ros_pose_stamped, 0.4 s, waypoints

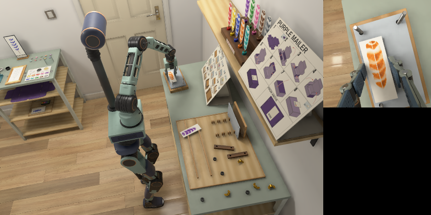R 355 511 82, -2 22 -98, 100 9 0, 50. Base. Camera 222 -1045 1399, 0 68 -73, 98 -14 -12
pose: {position: {x: 0.3552, y: 0.5113, z: 0.0824}, orientation: {x: -0.671, y: -0.733, z: -0.074, w: 0.081}}
gripper: {position: 0.0502}
base: {forward: 0.0000, left: 0.0000, turn_left: 0.000}

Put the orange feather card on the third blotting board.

pose: {position: {x: 0.3552, y: 0.5111, z: 0.0692}, orientation: {x: -0.670, y: -0.734, z: -0.074, w: 0.081}}
gripper: {position: 0.0465}
base: {forward: -0.0004, left: 0.0002, turn_left: 0.000}
